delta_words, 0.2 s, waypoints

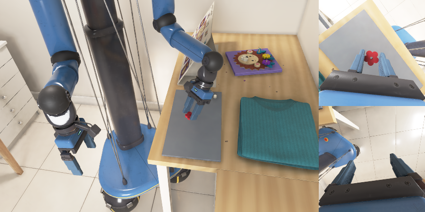R -277 617 471, 8 99 -6, -17 -5 -98, 94. L 67 703 726, -37 90 -23, -51 0 86, 39. Base. Camera 794, -5 67 74, 100 8 0

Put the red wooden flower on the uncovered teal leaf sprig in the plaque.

R right 0 L right 42 up 23 away 18 tipaway 1 ccw 6 tipright 1 close 10 B500500500
